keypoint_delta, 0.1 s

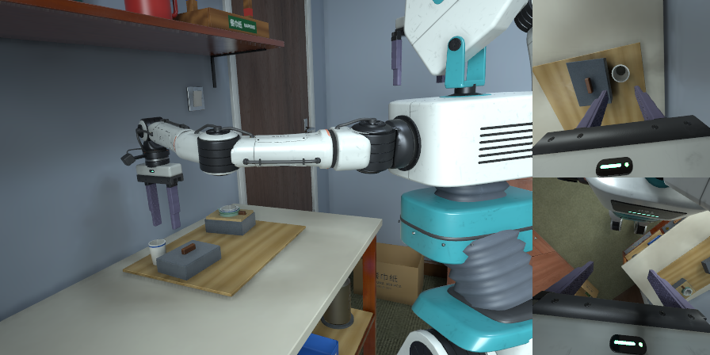R 430 -9 1072, 0 100 0, -97 0 -24, 128. L -300 331 975, 1 100 1, -86 1 51, 62. Base. Camera 1246, -1 22 98, 100 7 0

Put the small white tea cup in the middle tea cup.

R500500500 L482501475498500499498500498 B500500500
